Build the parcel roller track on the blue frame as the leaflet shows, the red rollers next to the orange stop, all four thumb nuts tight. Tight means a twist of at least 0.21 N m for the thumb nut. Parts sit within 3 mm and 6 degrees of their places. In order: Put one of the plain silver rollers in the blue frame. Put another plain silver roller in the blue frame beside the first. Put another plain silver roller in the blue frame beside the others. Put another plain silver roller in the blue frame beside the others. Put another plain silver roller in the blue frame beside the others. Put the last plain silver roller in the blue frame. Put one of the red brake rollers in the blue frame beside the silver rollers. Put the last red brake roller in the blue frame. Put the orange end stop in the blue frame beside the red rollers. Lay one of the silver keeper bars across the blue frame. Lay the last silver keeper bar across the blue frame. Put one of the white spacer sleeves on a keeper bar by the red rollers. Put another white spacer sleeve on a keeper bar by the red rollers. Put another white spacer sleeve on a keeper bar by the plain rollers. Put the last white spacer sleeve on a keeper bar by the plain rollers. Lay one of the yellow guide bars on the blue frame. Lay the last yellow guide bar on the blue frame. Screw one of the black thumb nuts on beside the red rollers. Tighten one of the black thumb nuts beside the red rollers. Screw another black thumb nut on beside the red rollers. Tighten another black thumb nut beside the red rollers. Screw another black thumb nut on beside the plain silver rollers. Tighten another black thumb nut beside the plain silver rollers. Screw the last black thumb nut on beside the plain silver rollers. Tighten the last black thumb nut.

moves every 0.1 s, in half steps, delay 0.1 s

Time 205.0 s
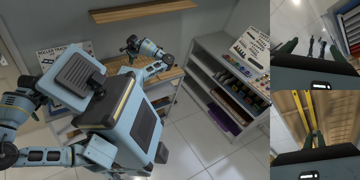C549 R499744534500600500455500589017e567702501 L393706385500600500531500595110e391670310

R372498453e421502584
R373498454
R373500454
R373500454
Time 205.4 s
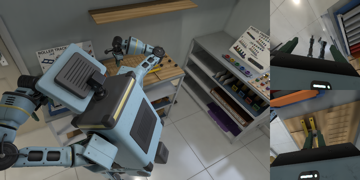C549 R472743524500600500455500589017e547702519 L393706385500600500531500595110e391670310

R373500454
R373500454
R373500454
R375500455
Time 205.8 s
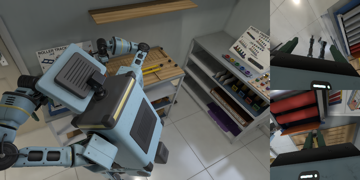C549 R448743515500600500455500589017e517707531 L393706385500600500531500595110e391670310

R373500454e353516510
R373500454e357510497
R373500454e363506484
R373500454
